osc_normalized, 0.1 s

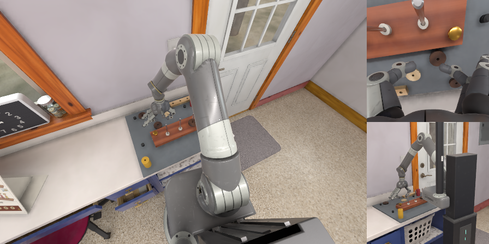R 591 132 869, -4 4 -100, 0 100 4, 53, tips 0 -39 162, 30 123 159, 0 37 164, -30 124 158. Base. Head -15 56. Camera 9 139 1662, 55 -14 -82, -25 -97 0

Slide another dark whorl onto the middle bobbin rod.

[0.017, 0.061, -0.067, -0.007, -0.011, 0.042, 0.29, 0.000, 0.000, 0.000, 0.000, 0.000, 0.000, 0.000, 0.000, 0.000, 0.000, 0.000, 0.000, 0.000, 0.000, 0.000, 0.000, 0.000]
